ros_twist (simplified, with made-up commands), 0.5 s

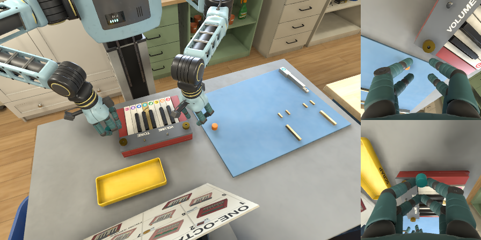R 458 -196 95, 5 21 -98, -98 19 -1, 14, tips 18 -14 131, 19 17 131, -19 5 127, -19 -5 127. L 542 72 91, -6 17 -98, -93 -37 0, 30, tips 18 23 131, 19 -23 131, -19 -22 131, -19 23 131. Base. Camera 922 -153 630, -57 24 -79, 45 89 -5

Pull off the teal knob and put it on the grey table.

right_twist: {linear: {x: -0.025, y: -0.033, z: -0.123}, angular: {x: 0.00, y: 0.00, z: 0.00}}
right_gripper: {position: 0.000}
right_thumb: {thumb_x: 0.000, thumb_y: -0.002, thumb_z: 0.002}
right_index: {index_x: 0.000, index_y: 0.000, index_z: 0.000}
right_middle: {middle_x: 0.000, middle_y: 0.000, middle_z: 0.000}
right_ring: {ring_x: 0.000, ring_y: 0.000, ring_z: 0.000}
left_twist: {linear: {x: 0.014, y: -0.046, z: 0.001}, angular: {x: -0.02, y: 0.02, z: -1.46}}
left_gripper: {position: 0.030}
left_thumb: {thumb_x: 0.000, thumb_y: 0.000, thumb_z: 0.000}
left_index: {index_x: 0.000, index_y: 0.000, index_z: 0.000}
left_middle: {middle_x: 0.000, middle_y: 0.000, middle_z: 0.000}
left_ring: {ring_x: 0.000, ring_y: 0.000, ring_z: 0.000}
cmd_vel: {linear: {x: 0.000, y: 0.000}, angular: {z: 0.000}}
